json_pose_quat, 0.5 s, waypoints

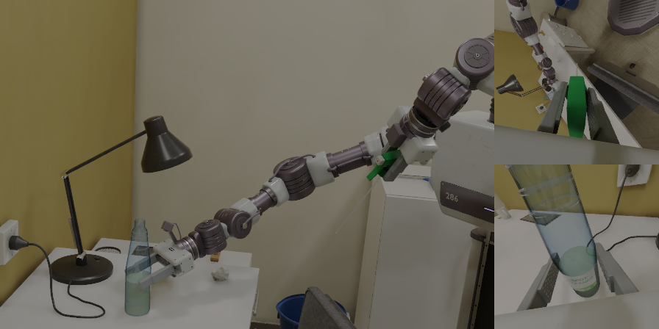R 790 -462 839, 95 -6 -31, -6 -100 0, 60. L 499 7 1198, -10 -56 -82, 27 78 -57, 32. Camera 1583 832 1575, -63 -73 -28, -77 64 7
{"right": {"position": [0.790, -0.462, 0.839], "rotation": [0.018, 0.808, -0.023, 0.589], "gripper": 0.060}, "left": {"position": [0.499, 0.007, 1.198], "rotation": [0.007, -0.145, -0.943, 0.300], "gripper": 0.032}}

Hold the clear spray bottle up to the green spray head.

{"right": {"position": [0.782, -0.460, 0.860], "gripper": 0.051}, "left": {"position": [0.500, 0.006, 1.198], "gripper": 0.022}}
